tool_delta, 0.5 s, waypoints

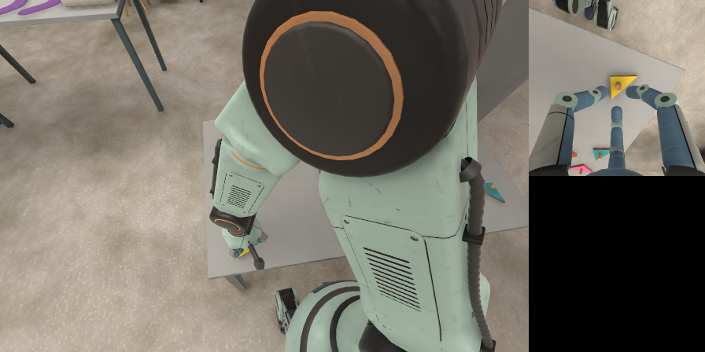R -52 657 170, 1 100 0, -100 1 3, 31, tips 0 -23 147, 20 12 146, -20 12 147. Base. Head -8 60. Camera 722, 0 87 50, 100 0 0

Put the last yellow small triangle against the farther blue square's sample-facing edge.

R500501508499500500501t500500500i501500500m500500500 B500501500
